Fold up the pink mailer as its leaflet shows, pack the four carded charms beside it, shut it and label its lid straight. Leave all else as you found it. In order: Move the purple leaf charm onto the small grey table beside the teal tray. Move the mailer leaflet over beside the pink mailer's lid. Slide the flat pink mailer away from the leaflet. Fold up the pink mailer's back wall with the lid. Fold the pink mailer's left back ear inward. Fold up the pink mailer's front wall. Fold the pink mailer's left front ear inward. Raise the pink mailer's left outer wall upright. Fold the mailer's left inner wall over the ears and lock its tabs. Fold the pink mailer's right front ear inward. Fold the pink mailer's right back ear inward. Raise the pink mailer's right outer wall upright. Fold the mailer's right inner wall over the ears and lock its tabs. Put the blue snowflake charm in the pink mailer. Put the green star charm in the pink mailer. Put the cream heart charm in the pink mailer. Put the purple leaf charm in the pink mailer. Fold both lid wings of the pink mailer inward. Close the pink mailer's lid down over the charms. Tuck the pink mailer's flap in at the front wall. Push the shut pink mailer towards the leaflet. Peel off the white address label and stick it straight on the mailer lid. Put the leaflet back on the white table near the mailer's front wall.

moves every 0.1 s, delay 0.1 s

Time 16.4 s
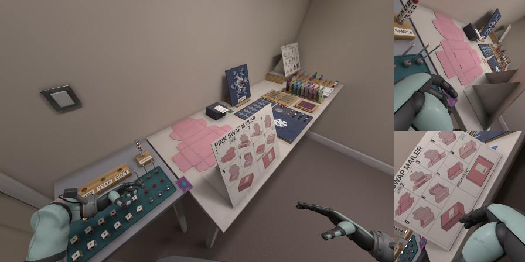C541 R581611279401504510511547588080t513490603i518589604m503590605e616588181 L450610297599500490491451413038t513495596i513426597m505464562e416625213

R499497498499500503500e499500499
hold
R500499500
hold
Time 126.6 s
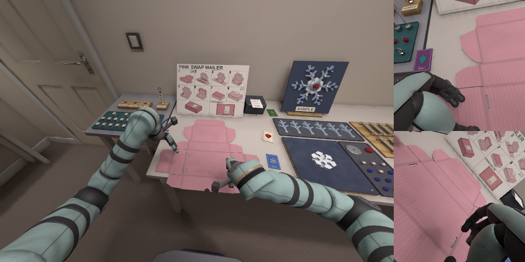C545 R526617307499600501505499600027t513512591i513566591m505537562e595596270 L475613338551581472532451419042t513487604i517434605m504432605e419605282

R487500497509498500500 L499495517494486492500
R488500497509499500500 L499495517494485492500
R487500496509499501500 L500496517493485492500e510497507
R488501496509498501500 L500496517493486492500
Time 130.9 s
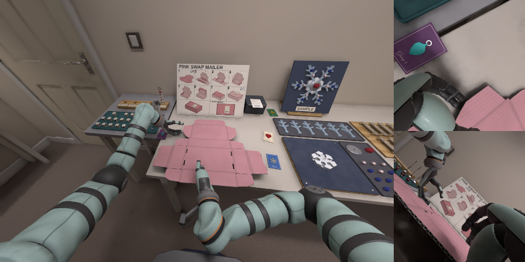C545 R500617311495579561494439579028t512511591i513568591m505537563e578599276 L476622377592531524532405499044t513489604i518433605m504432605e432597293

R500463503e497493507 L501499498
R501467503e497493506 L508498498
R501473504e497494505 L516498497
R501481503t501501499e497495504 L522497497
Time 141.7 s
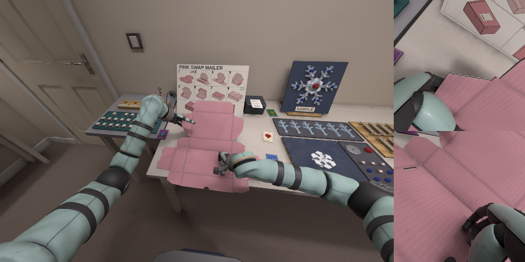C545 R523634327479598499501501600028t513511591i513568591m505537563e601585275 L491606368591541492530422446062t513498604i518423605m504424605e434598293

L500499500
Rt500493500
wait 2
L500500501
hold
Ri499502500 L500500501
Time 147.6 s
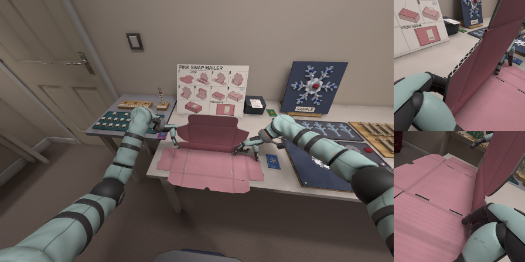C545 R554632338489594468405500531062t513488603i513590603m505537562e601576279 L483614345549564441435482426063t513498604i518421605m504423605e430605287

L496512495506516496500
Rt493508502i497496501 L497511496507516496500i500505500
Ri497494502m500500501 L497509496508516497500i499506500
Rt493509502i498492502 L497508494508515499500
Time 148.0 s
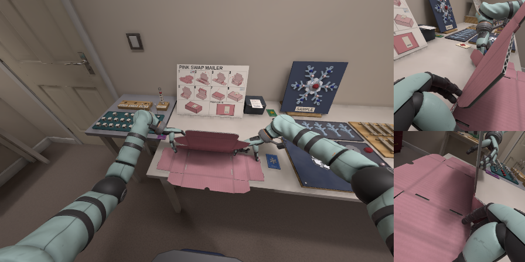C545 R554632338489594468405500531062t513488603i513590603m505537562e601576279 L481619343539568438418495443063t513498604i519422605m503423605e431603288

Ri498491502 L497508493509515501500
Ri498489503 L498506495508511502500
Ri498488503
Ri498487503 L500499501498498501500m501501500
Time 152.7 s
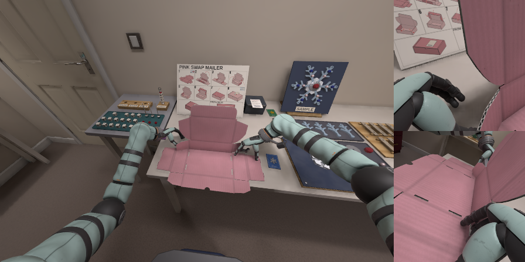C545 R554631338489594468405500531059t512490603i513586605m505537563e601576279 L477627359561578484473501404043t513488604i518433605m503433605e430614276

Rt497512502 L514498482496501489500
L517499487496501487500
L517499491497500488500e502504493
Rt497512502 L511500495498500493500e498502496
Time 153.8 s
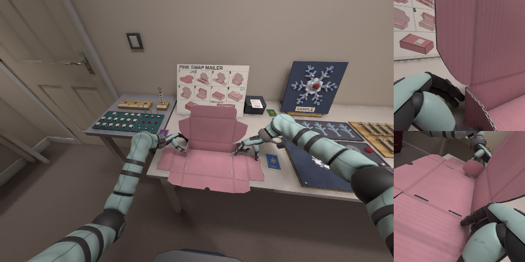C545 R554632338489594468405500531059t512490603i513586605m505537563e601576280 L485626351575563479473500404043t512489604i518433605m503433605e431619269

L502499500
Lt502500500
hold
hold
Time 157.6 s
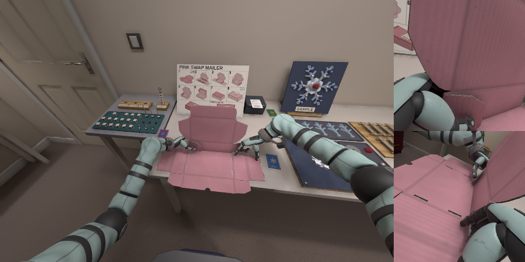C545 R554632338489594468405500531059t512489602i513585605m505537563e601576280 L496627351585547476473501404011t513472604i518449605m504449605e433619269

hold
Lm500501500
Lt500498500
Li500502499
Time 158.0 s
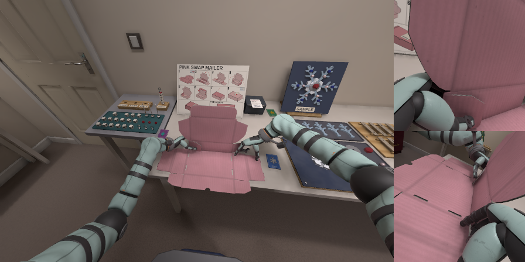C545 R554632338489594468405500530059t513489602i513586605m505537563e601576280 L496627351585547476473501404009t513472604i518450605m504449605e433619269

L498499500t500499500i500502500
L490499501t500500499i500501500
L482498502t500501500i500499500m500499500
L476495503t500502500i500498500m500498500
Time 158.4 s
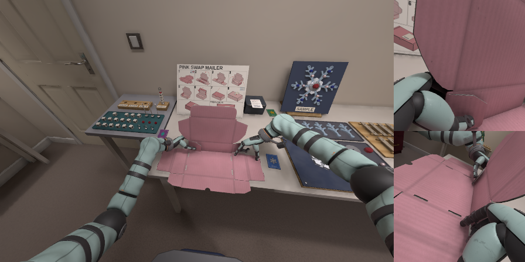C545 R554632338489594468405500530059t513489602i513585605m505537563e601576280 L494627351585547476473501404009t513471604i518449605m504450605e431619269

L473493504t500503500i500498500m500497500
L471492504t500503500i500497500m500496500
L474492504t500508500i500493500m500492500
L486495502t500513501i500487500m500487501
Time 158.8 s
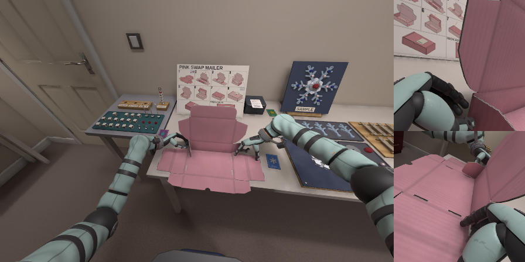C545 R554631338489594468405500531059t513490602i513585605m505537563e601576280 L482625352585547476473501404014t513474604i518447605m504448605e425617270

Lt500513501i500488500m500487501
L501499500
Lt500505500i500496500
hold
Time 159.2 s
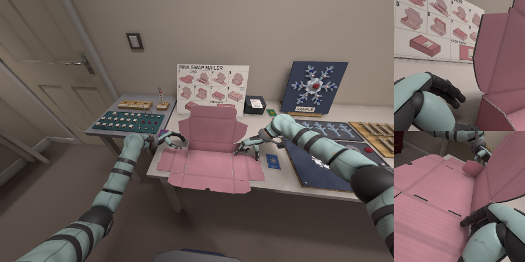C545 R554631338489594468405500531059t513490602i513585605m505537563e601576280 L479624353585547476473501404040t513487605i518434605m504434606e422616270

hold
hold
hold
hold
hold
hold
hold
hold
hold
hold
hold
hold
hold
Rt500505501
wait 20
R502493496t500507502i499490501 L498497498503505504500
R503480494500501500500t500512498i499492498 L496495495506511509500
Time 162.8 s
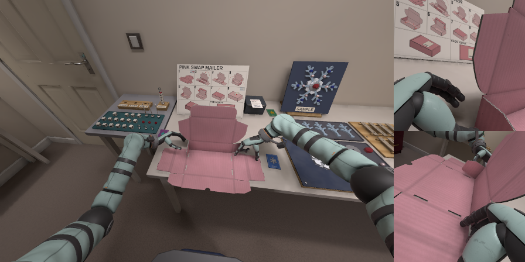C545 R554631338489594468405499531059t513490603i513585605m505537563e601576280 L479624353585547476473501404043t513488604i518433605m504433606e422616270

R502480496502501502500t500510495i501498495 L496493493507514511500
R501490496504501503500i501501493 L495492491507514511500
R500497497505501504500t500504494i501499493 L494493491508513510500
R500499498505502504500t500505493i501497494 L494494492508513510500
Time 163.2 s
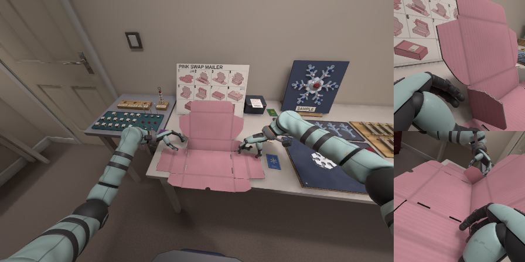C545 R555626336487595471405497532041t513502600i512576602m505537563e606574275 L476622349572562467455504411043t513488604i518433605m504433606e418612273

R500500499504502504500t500505493i500496494 L495494493507513511500
R500499499504501504500t500505494i500496494 L496494493507513511500
R500499498505501504500t500504497i500496496 L496494493507514510500e499490511
R500499498505501504500t500505498i500496497 L495494492507514510500
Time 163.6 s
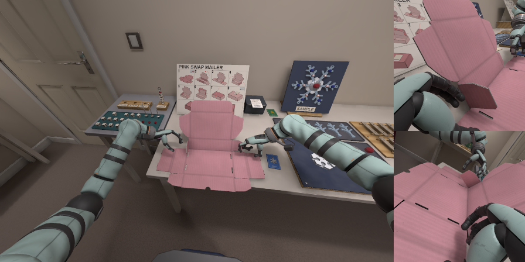C545 R555626336481596478406489533033t513508592i513571594m505537563e608576272 L473621346553576463438506422043t513488604i518433605m504433606e414607277

R500499498505501504500t500504499i500495499 L495494492507513510500
R501499499505501504500t500505500 L496495492507513510500
R500499499505501504500t500505500i500495500 L500494492508513509500
R500500498505501504500i501495500 L504494493510513508500
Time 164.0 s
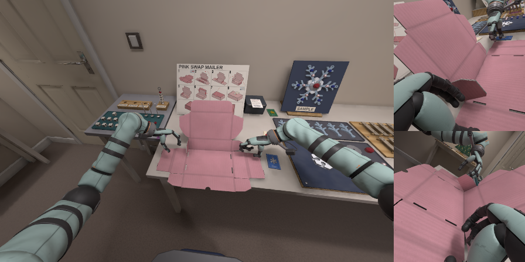C545 R555626337475596485408481533026t513513590i513566591m505537563e610578269 L471619343533587463423503437043t513488604i518433605m504433606e413603281

R500499498505501505500i501495500e502504495 L508494495511513506500
R500499498505501505500i501495500 L512493496512513504500
R500499499505501504500t501501500i501495500 L514494496513513503500
R500499499504501504500t500496500i500495500 L514495495513513503500
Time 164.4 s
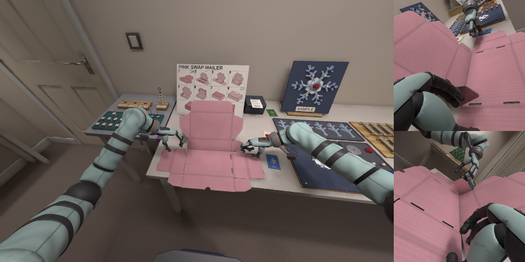C545 R555626337468594493410472533019t513517591i514561591m505537563e612580266 L474617342518595473411504454043t513488604i518433605m504433606e414602283

R500499499504501504500i500495500 L514494495512513503500
R500499498505501504500i500495500 L514494496512513503500e513502504
R500499498505501504500i501495500 L514494496513513503500
R500499498505501504500i501495500 L514494496513513503500
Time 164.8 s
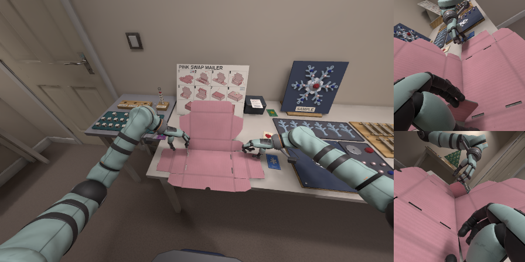C545 R555626337462592501413463532019t513513591i515554591m505537563e613584262 L481615341509599492403506476043t513488604i518433605m504433606e419602285

R499499499505501504500i501495500 L514495495512513503500
R499500499505501504500i500495500 L513495495512512503500
R499500500505501504500i500495500 L513494496513513503500
R499500501505502504500i500495500 L515496496513513503500
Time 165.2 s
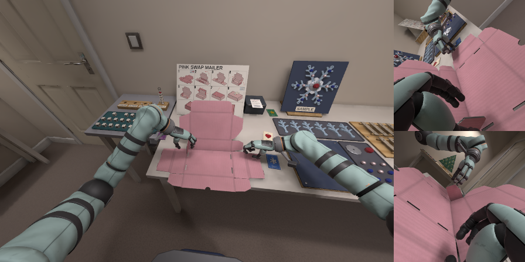C545 R554626337457590508415457530017t513513591i515549592m505537563e613586260 L486613340504600507400505494043t513488604i518433605m504433606e422603286

R499502501505502504500i501495500 L523502494510510502500
R498503503505501504500t500504499i500497498 L530511493508508502500e525510497
R497504505503501503500t501513497i502491494m500500498 L524526496e524516490
R497505507502500502500t501505500i500498500m500500499 L514537497501501500500
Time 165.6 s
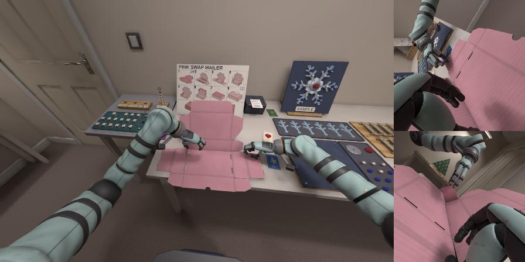C545 R554627338451586515419449528014t513514591i516544592m505537563e612591258 L496615338503597523401500511043t513488604i518433605m504433606e429605286

R495505508502500501500t501504501m500501500 L505534498
R495505507t501502501m500500501 L500525499
R496505507t501504501 L499519499
R496505508t500505500 L499514499
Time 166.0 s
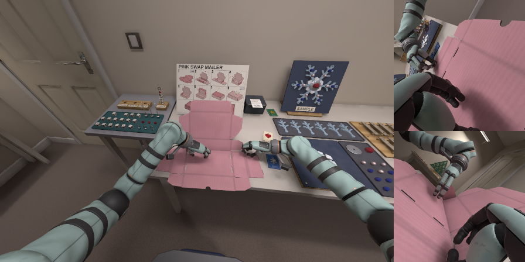C545 R552630342450585517420447528005t514521591i516542591m505537562e608593260 L500630338503597524401500512043t513488604i518433605m504433606e433611280

R494506515t500505500 L498513499
R493506522t500505500
R490505523t499505500e476502521 L498512502i502497501
R487504522t499505501e476502519
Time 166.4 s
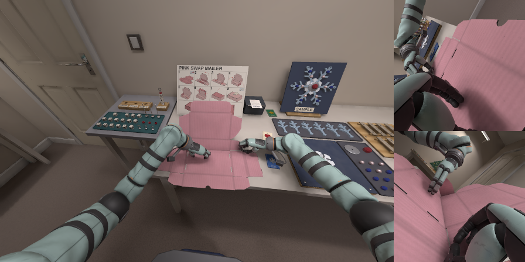C545 R551632350450585518420447527000t516529590i516542592m505537562e602594269 L500631339504597525401502512043t511489604i516434605m504433606e433612281

R484500520 Lt503499500
R482501517t499504501 Li504496502
R487501510t498504501 Li505495502
R494501503 Lt503496501
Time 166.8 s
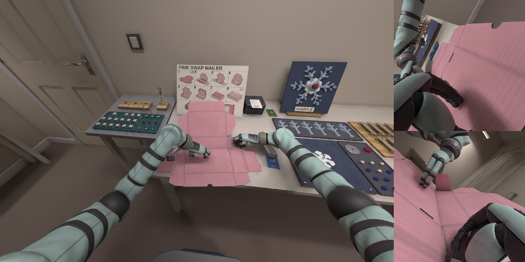C545 R545632357450585517420447528000t517533590i516543592m505537562e593593276 L500631339504597525401501512045t511492604i514435605m504433606e433612281

R505501495t498503498i501497498 Lt503495501i506494501
R513501489t499511493i502489493m500500498 Li507494501
R518498484t502516488i504483487m500500497 Li507494501
R518497483t502519486i504481484 Lt503496500i506494501
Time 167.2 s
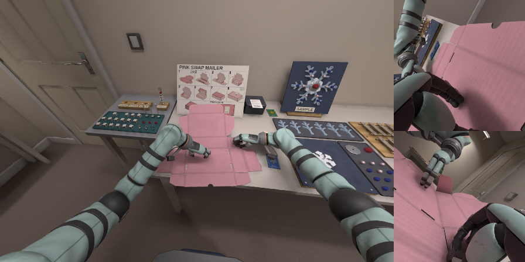C545 R547632355450585518420447528000t515534590i516543592m505537562e596594273 L500631339504597525401501511044t512490605i516434605m504433606e434612280

R512497490t503518487i504483485m500500497 Lt503496500
R504498497t502515490i503486489m500500497 Lt503495500i506494501
Rt501510493i502490492 Li507494501
Rt501505496i501495495m500500497
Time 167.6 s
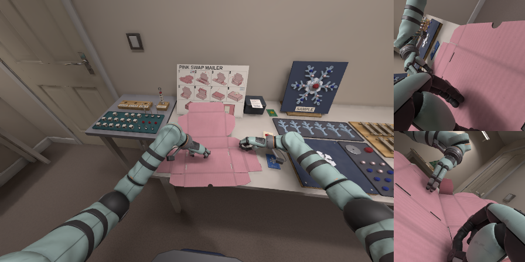C545 R552631350450585518420447528000t515535590i516542591m505537558e601595268 L500630339504597525401501511044t513490605i516434605m504433606e433612280

Rt500500499i501500499 Lt502495500
Rt500499499m500500497 Li508494501
Ri499500500m500501498 Lt502494500
R500499501m500501500 Li508494500
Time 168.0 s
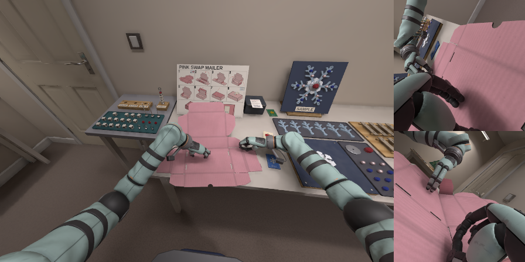C545 R552631350450585518420447528000t515534589i518543591m505537555e601595268 L500630339504597525401502511044t513490605i517433605m504433606e433612280

Rm500500502 Lt502494499
Ri500499499 Li507494500
hold
Rm500500501 Lt502494500
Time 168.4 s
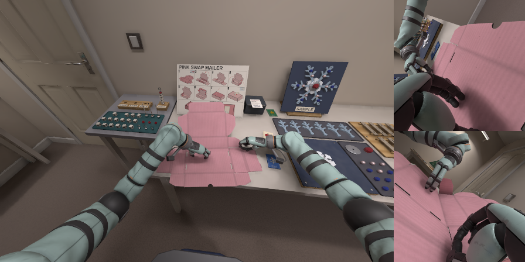C545 R552631350450585518420447528000t515533589i517543591m505537556e601594268 L500630339505597525401502512044t513489604i519432605m504433606e433612280

R501493498t500501500 L499511499499500499500t502494500i505495501
R503482496 L498508500499498494500
R504475494 L498505501499496490500i504496501
R504472493 L499502502499495487500t504497501i499500501
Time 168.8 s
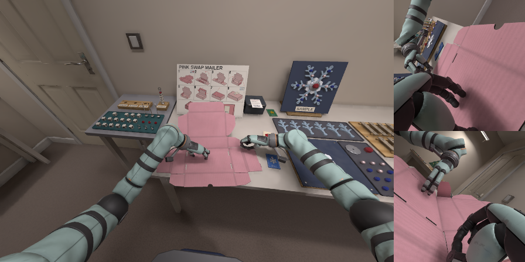C545 R553626349450585518420447528000t515533589i517543591m505537557e603593267 L500630339510597524401508509044t511486604i523428606m504433606e432613279

R503478495 L499502502499496489500i495504500e503509487
R501490498i500498500 Lt504498501i495505500
Rt500502500 Li496504499
Ri500498499 Lt504499500
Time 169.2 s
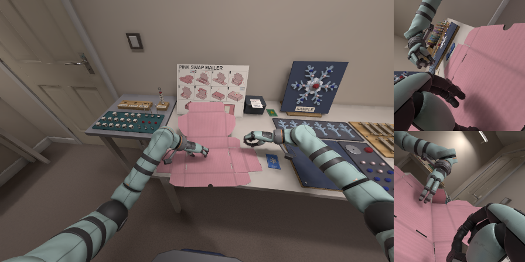C545 R554619347450585518420447528000t515533589i517543591m505537557e608590265 L499629339519595524402518504042t512487604i519431606m504433606e432615275

hold
hold
Lt504500501
hold
R499500499
Lt504501501
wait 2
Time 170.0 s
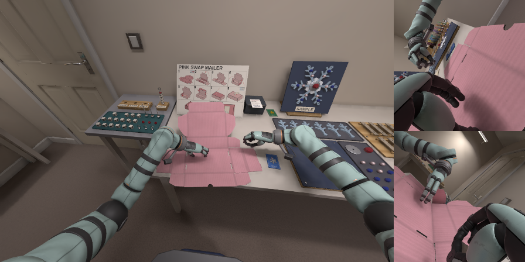C545 R554620347450585518420447528000t515533590i516543591m505537557e608590264 L500629339519595524402518504042t512487605i518432605m504433606e432615275

Rt500501500i500500501m500500501 Lt505501500
Rt500493508i498510510m500498510 Lt505502500
Rt497478514i498528515m499507530
Rt497463514i501541512m498530545
Rt499465507i502534504m498548538
Rt500475501i501522498m499542521 Lt505502501
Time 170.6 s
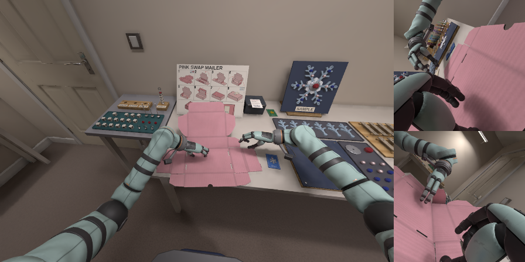C545 R554620347450585517420447528041t512508605i515575607m504548594e607590264 L500629339519595524402518505042t512488604i518432605m504433606e432615275

Rt500487498i502509498
Rm500514500 Lt505503501
Rt500497499m500509499
Ri501501500
